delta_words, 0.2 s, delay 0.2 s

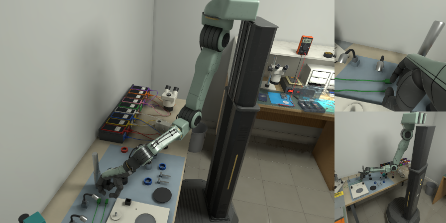R -213 940 783, -15 91 -38, -93 0 37, 5, tips 23 39 129, 24 74 131, 8 52 89, -13 49 80. Base. Camera 1745, 3 52 86, 100 -6 0

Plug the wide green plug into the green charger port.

R left 27 down 23 near 10 tipaway 2 tipright 1 open 1t500499500i500500500m500500500r500500500
